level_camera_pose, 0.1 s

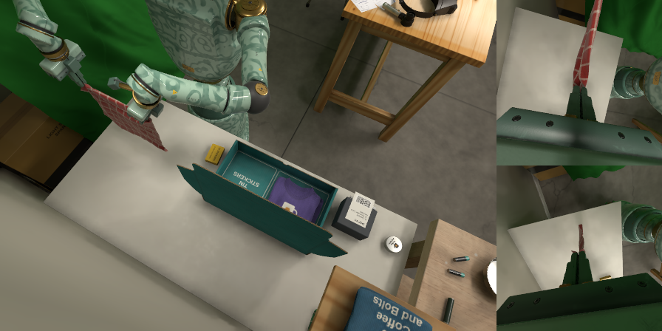R -524 744 606, 0 100 1, 47 -1 88, 2. L -299 745 485, -33 93 18, 46 -1 89, 2. Base. Camera 1864, 2 92 39, 100 -2 0
R369686402500600501547499588002 L425686371467593518546499589002 B500500500

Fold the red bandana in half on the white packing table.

R369691402500600501547499588002 L425692371467593518546499589000
